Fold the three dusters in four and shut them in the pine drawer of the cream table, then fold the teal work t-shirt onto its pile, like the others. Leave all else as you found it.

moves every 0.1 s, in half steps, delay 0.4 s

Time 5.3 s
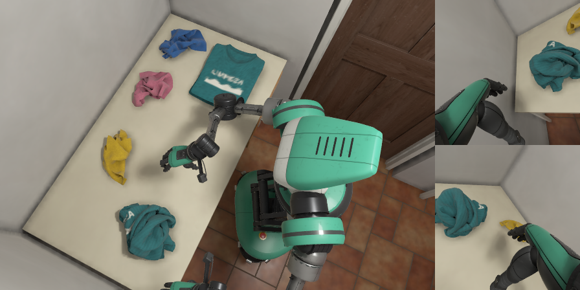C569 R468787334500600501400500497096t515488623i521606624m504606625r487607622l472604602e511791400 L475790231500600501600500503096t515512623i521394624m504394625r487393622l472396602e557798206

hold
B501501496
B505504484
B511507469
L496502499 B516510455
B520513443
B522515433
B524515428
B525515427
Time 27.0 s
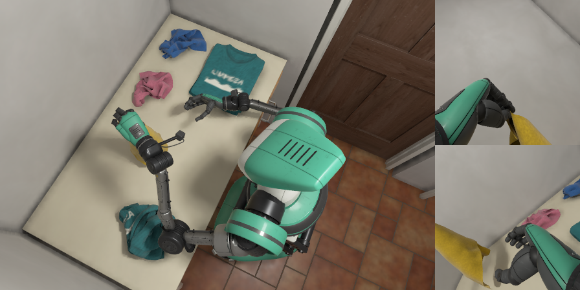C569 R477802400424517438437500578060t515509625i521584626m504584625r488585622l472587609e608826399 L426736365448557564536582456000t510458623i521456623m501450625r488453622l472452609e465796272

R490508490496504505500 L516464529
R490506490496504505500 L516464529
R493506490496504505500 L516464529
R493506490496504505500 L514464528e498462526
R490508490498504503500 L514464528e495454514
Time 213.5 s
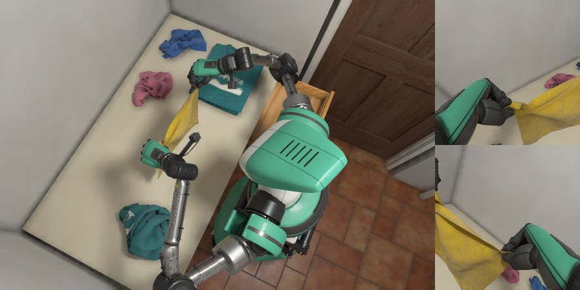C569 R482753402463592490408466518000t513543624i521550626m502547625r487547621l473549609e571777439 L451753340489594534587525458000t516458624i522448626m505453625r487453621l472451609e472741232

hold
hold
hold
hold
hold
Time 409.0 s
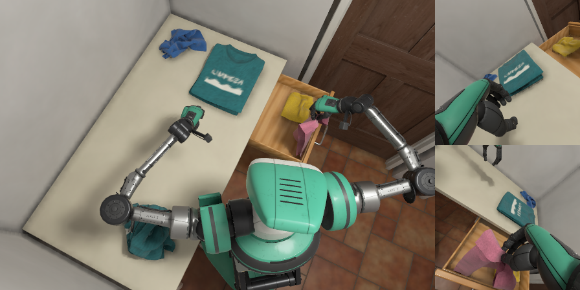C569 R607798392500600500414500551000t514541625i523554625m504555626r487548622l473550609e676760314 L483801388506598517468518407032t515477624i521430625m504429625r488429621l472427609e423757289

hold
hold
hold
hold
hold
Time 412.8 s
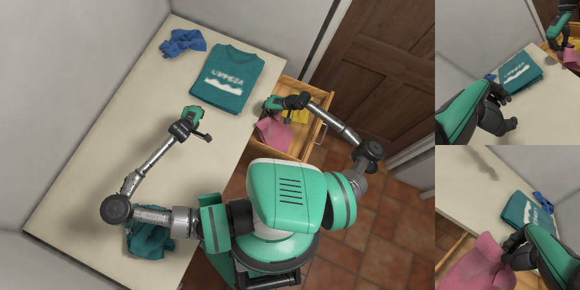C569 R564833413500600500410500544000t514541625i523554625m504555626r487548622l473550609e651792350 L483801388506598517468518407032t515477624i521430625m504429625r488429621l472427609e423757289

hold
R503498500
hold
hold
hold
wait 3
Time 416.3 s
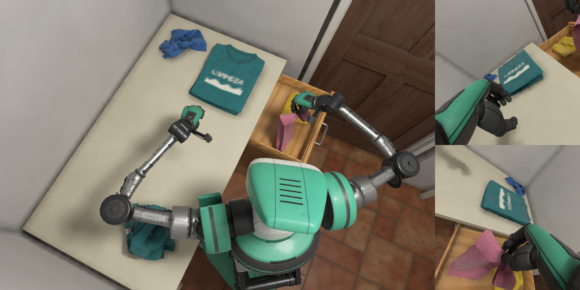C569 R590809405500600500431500572000t514541625i523554625m504555626r487548622l473550609e669775332 L483801388506598517468518407032t515477624i521430625m504429625r488429621l472427609e423757289

R523462490
R530478487
R538490483
R544494478
R541496478
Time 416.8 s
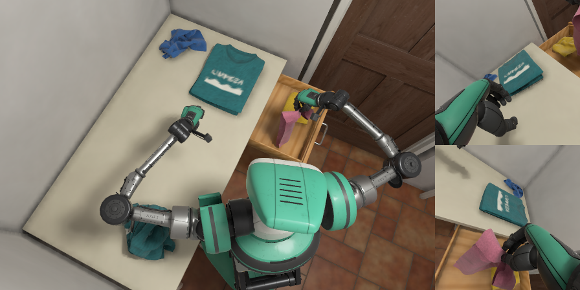C569 R592801404500600500431500572000t514541625i523554625m504555626r487548622l473550609e670773332 L483801388506598517468518407032t515477624i521430625m504429625r488429621l472427609e423757289

R533498482
R519500492
hold
hold
hold
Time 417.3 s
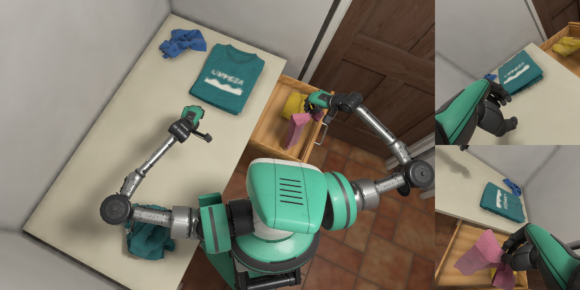C569 R602797399500600500431500572000t514541625i523554625m504555626r487548622l473550609e674765321 L483801388506598517468518407032t515477624i521430625m504429625r488429621l472427609e423757289

hold
hold
hold
hold
hold
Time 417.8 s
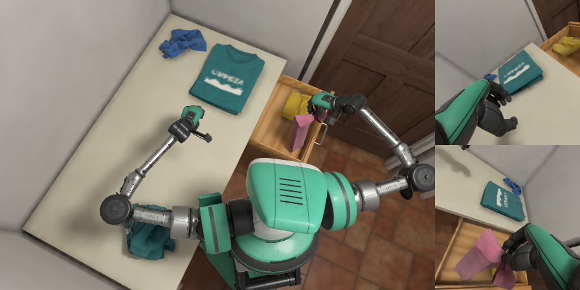C569 R604798398500600500430500572000t514541625i523554625m504555626r487548622l473550609e675763318 L483801388506598517468517407032t515477624i521430625m504429625r488429621l472427609e423757289

hold
hold
hold
hold
hold
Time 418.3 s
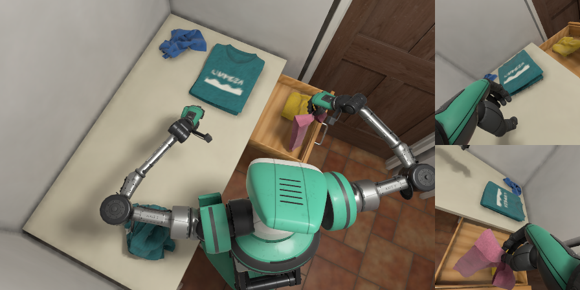C569 R604798398500600500430500572000t514541625i523554625m504555626r487548622l473550609e675763318 L483801388506598517468518407032t515477624i521430625m504429625r488429621l472427609e423757289

hold
hold
hold
hold
hold
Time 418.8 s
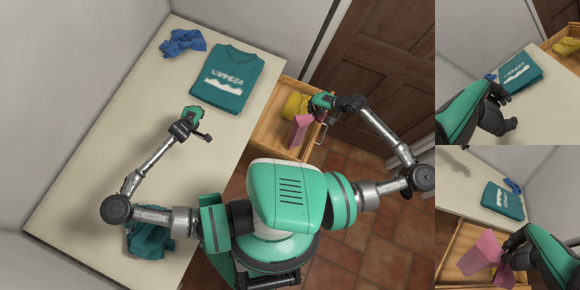C569 R604798398500600500430500572000t514541625i523554625m504555626r487548622l473550609e675763318 L483801388506598517468518407032t515477624i521430625m504429625r488429621l472427609e423757289

hold
hold
hold
hold
hold
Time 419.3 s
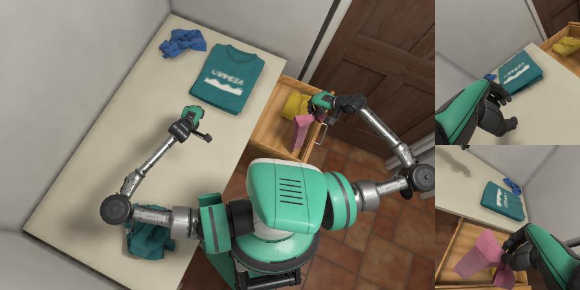C569 R604798398500600500430500572000t514541625i523554625m504555626r487548622l473550609e675763318 L483801388506598517468518407032t515477624i521430625m504429625r488429621l472427609e423757289

hold
hold
hold
hold
hold
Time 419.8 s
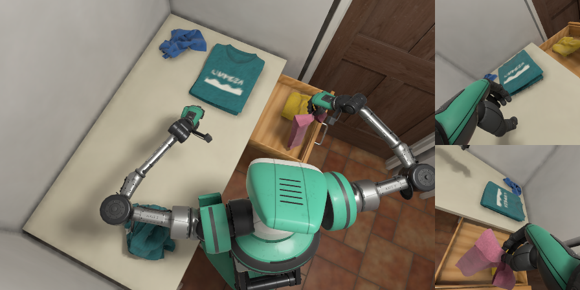C569 R604798398500600500430500572000t514541625i523554625m504555626r487548622l473550609e675763318 L483801388506598517468518407032t515477624i521430625m504429625r488429621l472427609e423757289

hold
hold
hold
hold
hold
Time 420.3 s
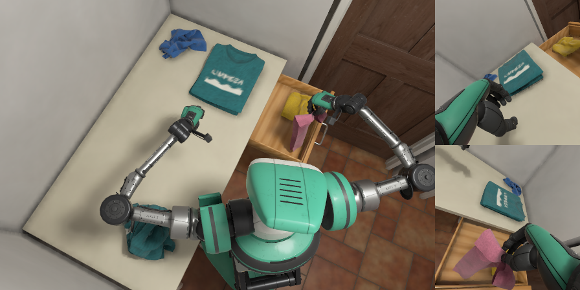C569 R604798398500600500430500572000t514541625i523554625m504555626r487548622l473550609e675763318 L483801388506598517468518407032t515477624i521430625m504429625r488429621l472427609e423757289

hold
hold
hold
hold
hold
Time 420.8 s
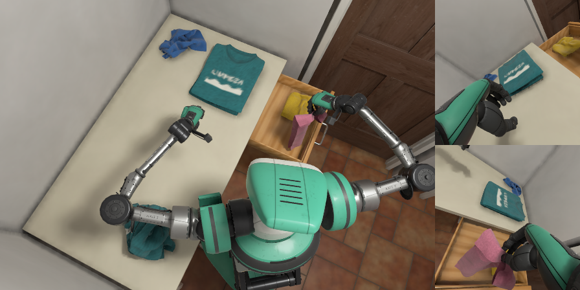C569 R604798398500600500430500572000t514541625i523554625m504555626r487548622l473550609e675763318 L483801388506598517468518407032t515477624i521430625m504429625r488429621l472427609e423757289

hold
hold
hold
hold
hold
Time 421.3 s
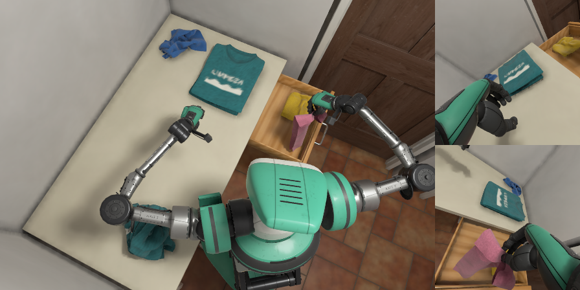C569 R604798398500600500430500572000t514541625i523554625m504555626r487548622l473550609e675763318 L483801388506598517468518407032t515477624i521430625m504429625r488429621l472427609e423757289

R504506511
R509514522
R505524526
R499530524
R480532517500496500500
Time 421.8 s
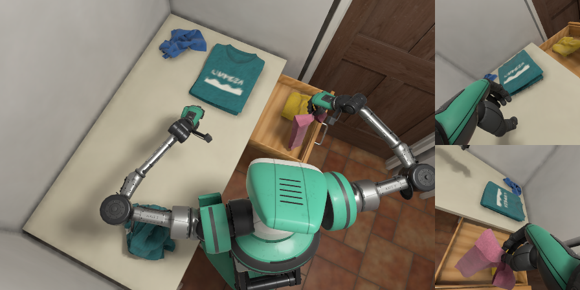C569 R604798398500600500430500572000t514541625i523554625m504555626r487548622l473550609e675763318 L483801388506598517468518407032t515477624i521430625m504429625r488429621l472427609e423757289

R464532511501494498500
R455530506501492498500
R454526505500492500500
R454522505500490500500e481524536
R452520504500488500500e482520534
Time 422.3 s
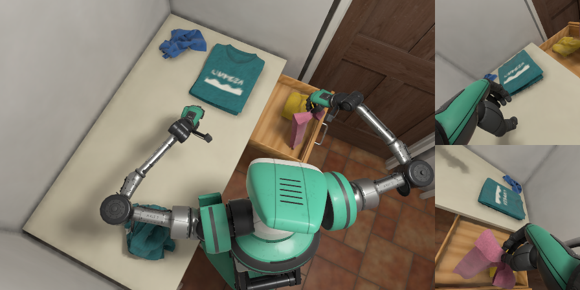C569 R604804404500600500430500571000t514541625i523554625m504555626r487548622l473550609e674767323 L483801388506598517468518407032t515477624i521430625m504429625r488429621l472427609e423757289

R450518503500488500500
R450520503500488500500
R451518506502488501500
R450520507502488501500
R448520509502488501500
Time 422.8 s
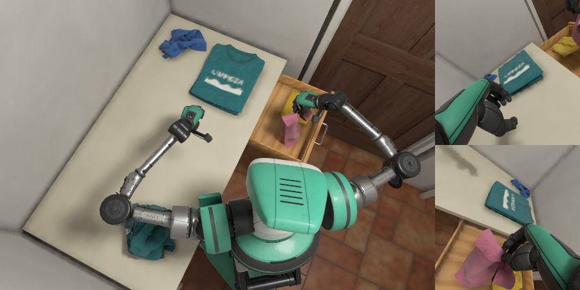C569 R593810406500600500424501566000t514541625i523554625m504555626r487548622l473550609e669775332 L483801388506598517468518407032t515477624i521430625m504429625r488429621l472427609e423757289

R449520512500488500500
R452522511500488500500
R454524511500488500500
R464526511502488501500
R472532511502490501500
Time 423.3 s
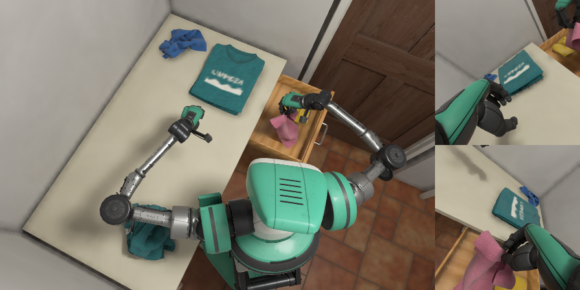C569 R578816408500600500417500556000t514541625i523554625m504555626r487548622l473550609e662782342 L483801388506598517468518407032t515477624i521430625m504429625r488429621l472427609e423757289

R477542510500494500500
R480546507500496500500
R486540505
R493530502503498500500
R496516502
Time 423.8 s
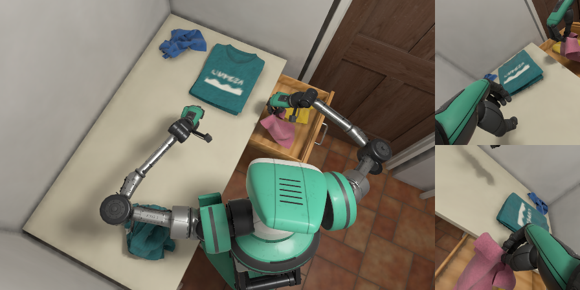C569 R567824411500600500411500546000t514541625i523554625m504555626r487548622l473550609e654788349 L483801388506598517468518407032t515477624i521430625m504429625r488429621l472427609e423757289

hold
hold
hold
hold
hold
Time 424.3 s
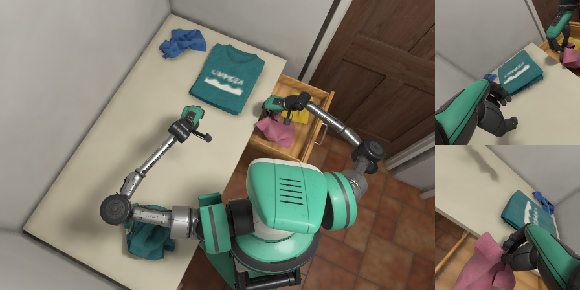C569 R564833413500600500410500544000t514541625i523554625m504555626r487548622l473550609e651792350 L483801388506598517468518407032t515477624i521430625m504429625r488429621l472427609e423757289

hold
R495486504500498500500
R489472512499496502500
R484462518497494500500
R484464518498492499500
R488474513500492500500
R494490508502494501500
R502514504500496500500
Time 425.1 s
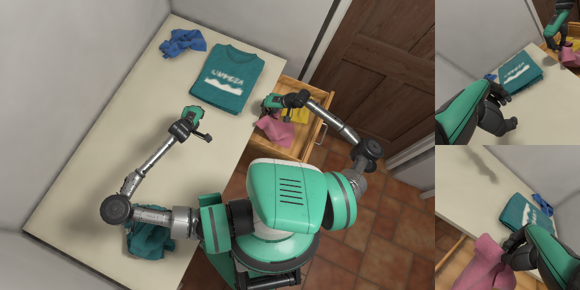C569 R563830414500600500410500543000t514541625i523554625m504555626r487548622l473550609e649792352 L483801388506598517468518407032t515477624i521430625m504429625r488429621l472427609e423757289

R507532500
R510544497e510506490
R511546496
R514542495
R515540494500502500500
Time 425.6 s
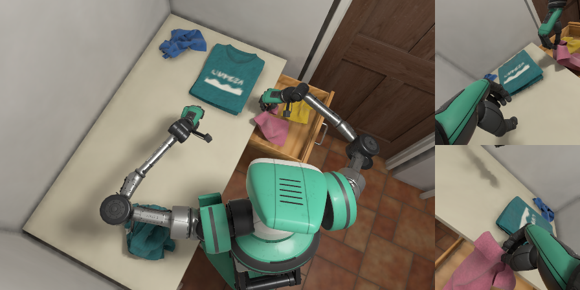C569 R561827417500600499407500537000t514541625i523554625m504555626r487548622l473550609e645791355 L483801388506598517468518407032t515477624i521430625m504429625r488429621l472427609e423757289

R516538492
R516538492500502500500
R515528494
R511520496
R505510496
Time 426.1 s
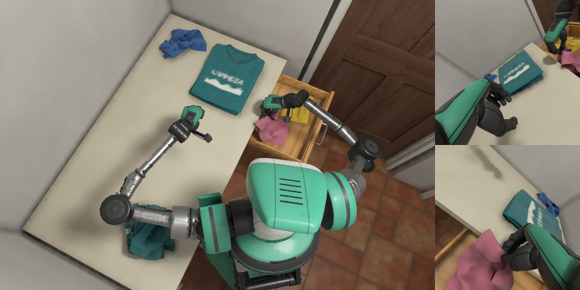C569 R564839416500600499407500538000t514541625i523554625m504555626r487548622l473550609e648794352 L483801388506598517468518407032t515477624i521430625m504429625r488429621l472427609e423757289

hold
hold
hold
hold
hold
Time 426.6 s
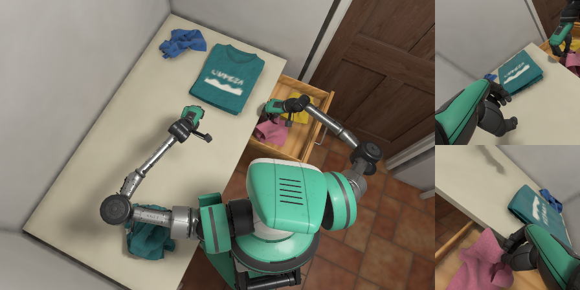C569 R567844414500600499408500539000t514541625i523554625m504555626r487548622l473550609e650795349 L483801388506598517468518407032t515477624i521430625m504429625r488429621l472427609e423757289

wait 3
R508492499
R515486496500496497500
R524480495500494497500
R529480494498492496500
R535484494499492494500
R535490494499492494500
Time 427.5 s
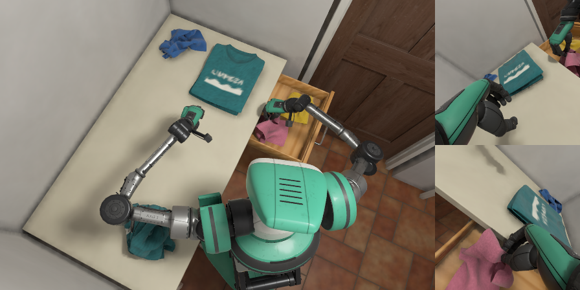C569 R568843414500600499408501538000t514541625i523554625m504555626r487548622l473550609e650795349 L483801388506598517468518407032t515477624i521430625m504429625r488429621l472427609e423757289

R533496492498492493500
R533504492496494492500
R530514493497496490500
R530520493497496490500
R525520494496498492500
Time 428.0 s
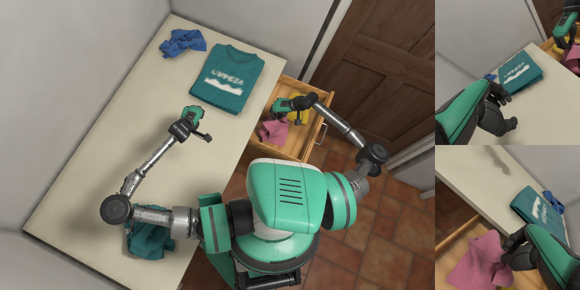C569 R576840413505600499405505531000t514541625i523554625m504555626r487548622l473550609e654792347 L483801388506598517468518407032t515477624i521430625m504429625r488429621l472427609e423757289

R519516494496498495500
hold
R503502500
hold
hold
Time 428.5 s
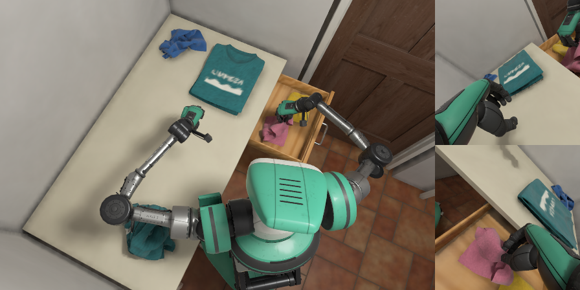C569 R583843411512599497405512528000t514541625i523554625m504555626r487548622l473550609e656791345 L483801388506598517468518407032t515477624i521430625m504429625r488429621l472427609e423757289

hold
R500488500502500501500
R500476500
R502460501502500504500
R503450500502500507500
R504448501502500507500
R504446501501500506500
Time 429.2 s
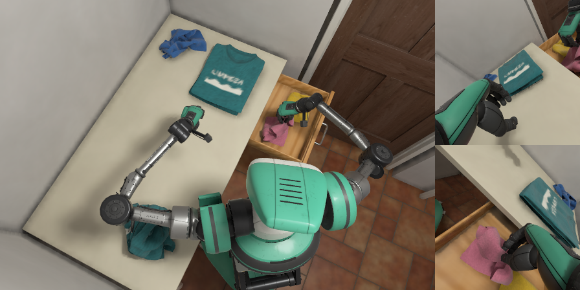C569 R585844411513599496405513527000t514541625i523554625m504555626r487548622l473550609e657791345 L483801388506598517468518407032t515477624i521430625m504429625r488429621l472427609e423757289

R504446501501500506500e508478499
R503446502502500507500
R503448500501500506500
R504448498501500506500
R506446499501500506500
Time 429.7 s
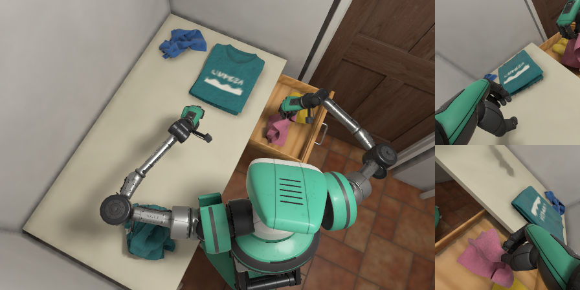C569 R585832411508600498404508528000t514541625i523554625m504555626r487548622l473550609e659787344 L483801388506598517468518407032t515477624i521430625m504429625r488429621l472427609e423757289

R507448500501500506500
R506458499
R504470498500500503500
R503484500
hold
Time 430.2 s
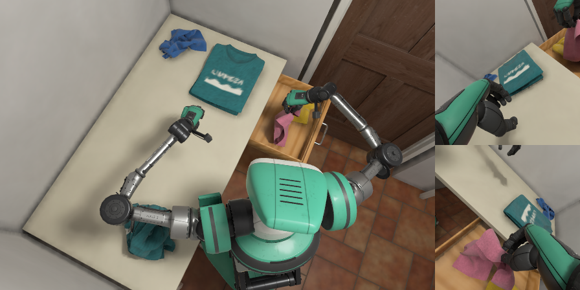C569 R586817411502600500404502528000t514541625i523554625m504555626r487548622l473550609e661783343 L483801388506598517468517407032t515477624i521430625m504429625r488429621l472427609e423757289

R500498500
hold
hold
hold
hold
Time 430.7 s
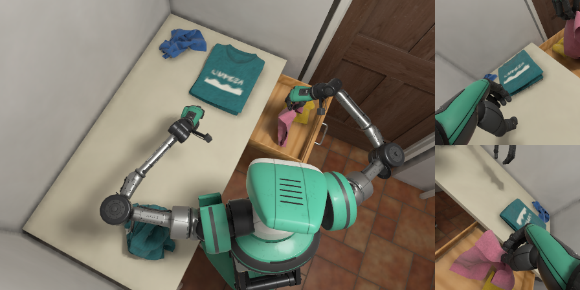C569 R587811411500600500404500528000t514541625i523554625m504555626r487548622l473550609e661781343 L483801388506598517468518407032t515477624i521430625m504429625r488429621l472427609e423757289

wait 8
R492500504500504500500
R483502510500508500500
R471506516500512500500
R464510518500516500500
R461512518500520500500
R461512518502520501500
R461514518502518501500
R463514520500516500500
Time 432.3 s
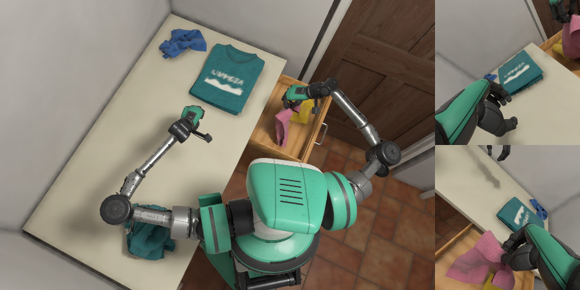C569 R582812413500600500406500534000t514541625i523554625m504555626r487548622l473550609e660782345 L483801388506598517468518407032t515477624i521430625m504429625r488429621l472427609e423757289

R461516518500512500500
R458520519
R458522519503504500500
R462524517e473506520
R473528512500502500500
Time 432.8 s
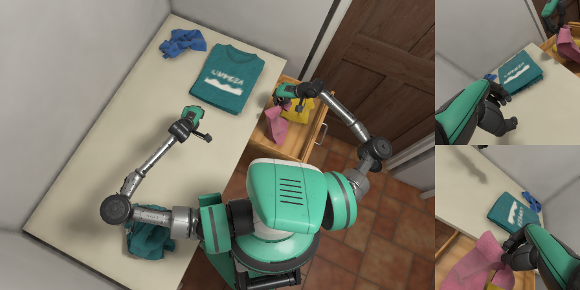C569 R573815418500600500413500548000t514541625i523554625m504555626r487548622l473550609e653785351 L483801388506598517468518407032t515477624i521430625m504429625r488429621l472427609e423757289

R484530508
R492536501500498500500
R497540498502494501500
R501536496502494501500
R504528495500496500500
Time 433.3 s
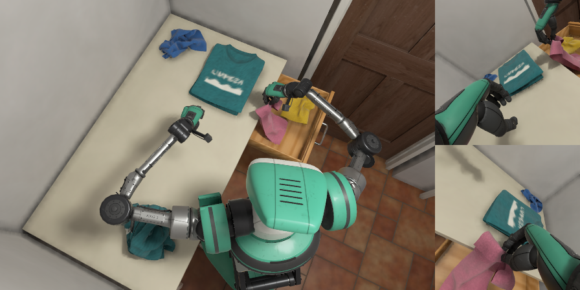C569 R563821423500600500415500552000t514541625i523554625m504555626r487548622l473550609e646788356 L483801388506598517468518407032t515477624i521430625m504429625r488429621l472427609e423757289

hold
R500504500
hold
hold
hold
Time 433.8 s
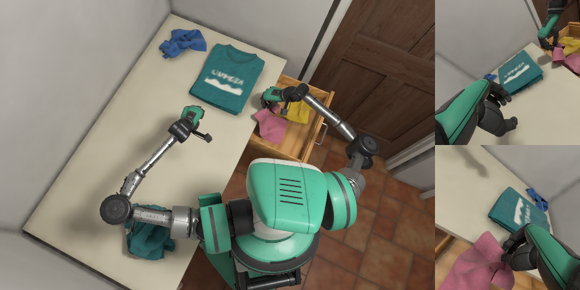C569 R563831423500600500413500549000t514541625i523554625m504555626r487548622l473550609e645791355 L483801388506598517468518407032t515477624i521430625m504429625r488429621l472427609e423757289

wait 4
R505506496500498500500
R510514493501496498500
R517524490500496497500
R521532488498496496500
R524536488498494496500
R522536487498494496500
R522534487498494496500
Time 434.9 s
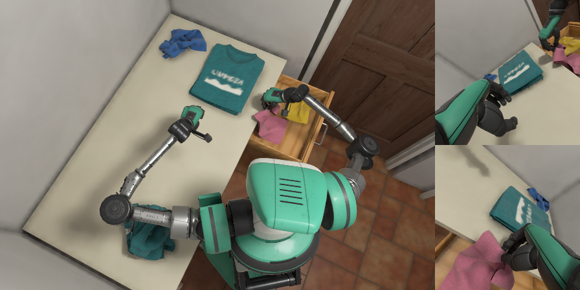C569 R563832422500600500412500548000t514541625i523554625m504555626r487548622l473550609e646792354 L482801388506598517468518407032t515477624i521430625m504429625r488429621l472427609e423757289

R522536487498494496500
R521536488498494496500
R521536488496494495500
R521534488498494493500
R522536487498494493500
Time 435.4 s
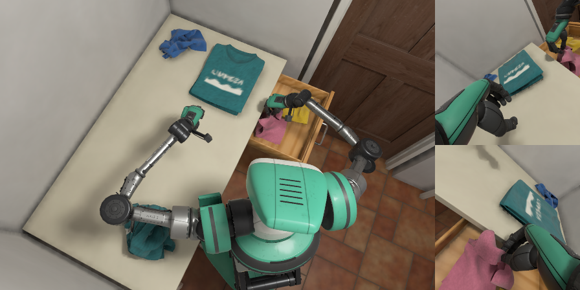C569 R570842419504600499410504543000t514541625i523554625m504555626r487548622l473550609e649793351 L483801388506598517468518407032t515477624i521430625m504429625r488429621l472427609e423757289

R520538487498496493500
R518538489498496493500
R518538489498496493500
R518536489498496493500
R516528492498496493500e502498501
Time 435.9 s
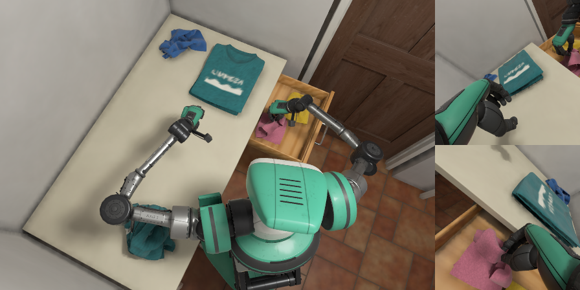C569 R575852416509600497408510538000t514541625i523554625m504555626r487548622l473550609e650795349 L483801388506598517468518407032t515477624i521430625m504429625r488429621l472427609e423757289

R510522493
R504510498500498497500
hold
R500498500
hold
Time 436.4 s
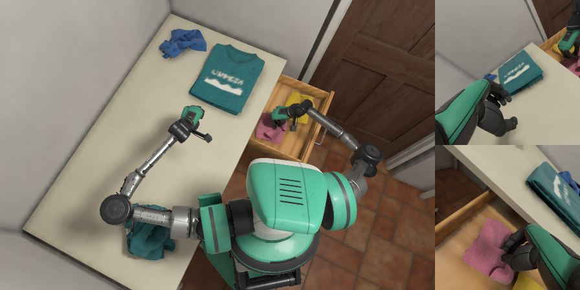C569 R580861413515599495407515534000t514541625i523554625m504555626r487548622l473550609e651796348 L483801388506598517468518407032t515477624i521430625m504429625r488429621l472427609e423757289

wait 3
R500504500500502503500
R500510500501502506500
R501518498502500507500
R503524500504500508500
R503526500503500510500
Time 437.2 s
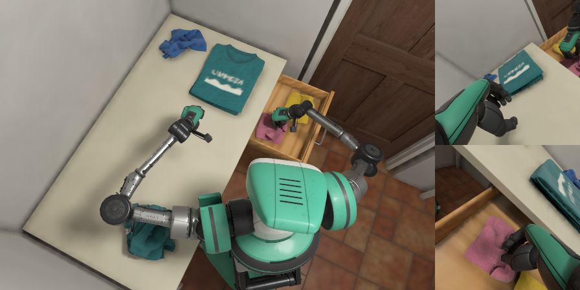C569 R581863412516598495407517533000t514541625i523554625m504555626r487548622l473550609e651796348 L483801388506598517468518407032t515477624i521430625m504429625r488429621l472427609e423757289

R502524501504500511500
R500522500503500510500
R501516498502502507500
hold
hold
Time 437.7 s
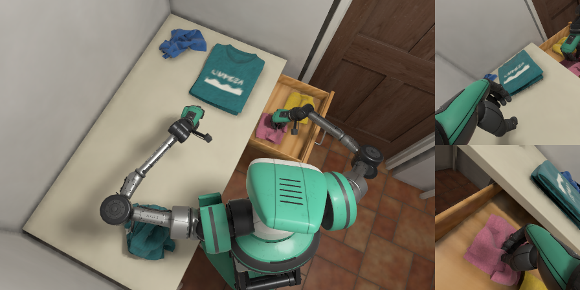C569 R581867412511599496407511534000t514541625i523554625m504555626r487548622l473550609e652798346 L483801388506598517468518407032t515477624i521430625m504429625r488429621l472427609e423757289

R503506500
hold
hold
R503508500
R503510500
R501514498
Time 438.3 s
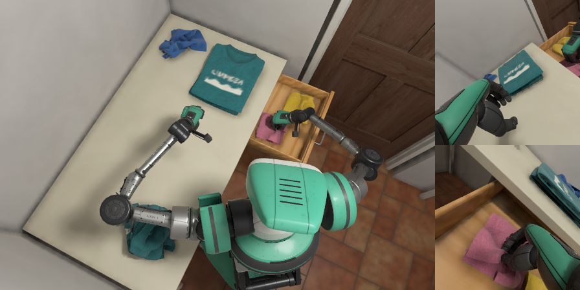C569 R581870413504600499406505535000t514541625i523554625m504555626r487548622l473550609e652800344 L482801388506598517468518407032t515477624i521430625m504429625r488429621l472427609e423757289

R501500498
hold
R503498500
hold
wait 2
R501500498t506535481i497483492m501489494r500501500l499501500
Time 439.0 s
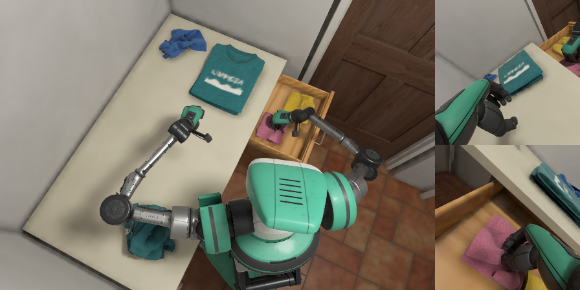C569 R581870413505600498406505535000t514541625i523554625m504555626r487548622l473550609e652800344 L483801388506598517468518407032t515477624i521430625m504429625r488429621l472427609e423757289

Rt503515493i498497498m500501498r499512501l497511502
Rt501486500i499517501m500515500r498529502l497525502
Rt501470500i499522500m500525499r499527500l501531500
Rt501466501i499522500m500523500r501516499
Rt500481500i500515500r502509498l502510498
Rt500495500i500507500m500504500r502506499l501504499
hold
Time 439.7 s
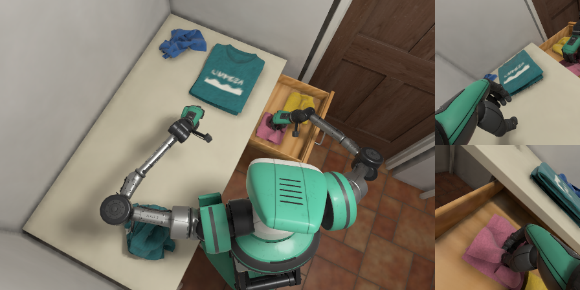C569 R581871413505600498406505535003t515541623i521559625m504560625r486562624l470562611e652800344 L483801388506598517468518407032t515477624i521430625m504429625r488429621l472427609e423757289

hold
hold
hold
R500500500
R500502500
